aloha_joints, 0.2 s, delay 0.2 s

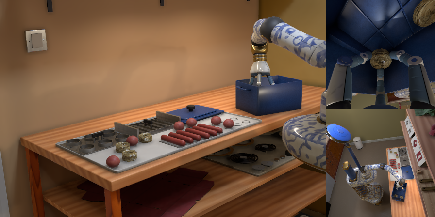R joints 7 67 -52 58 47 91 131, 546 -243 80, -20 21 -96, -98 0 21, 47, tips 0 -31 147, 28 16 147, -28 15 147. Torso joints 581. Base. Camera -545 1321 505, 72 -65 -25, -67 -74 -4
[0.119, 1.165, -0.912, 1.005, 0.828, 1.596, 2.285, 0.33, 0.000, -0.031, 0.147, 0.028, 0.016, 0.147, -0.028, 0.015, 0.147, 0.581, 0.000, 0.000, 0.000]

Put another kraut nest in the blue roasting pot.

[0.104, 1.213, -0.879, 1.063, 0.848, 1.498, 2.266, 0.22, 0.000, -0.029, 0.146, 0.024, 0.014, 0.146, -0.025, 0.014, 0.146, 0.581, 0.000, 0.000, 0.000]
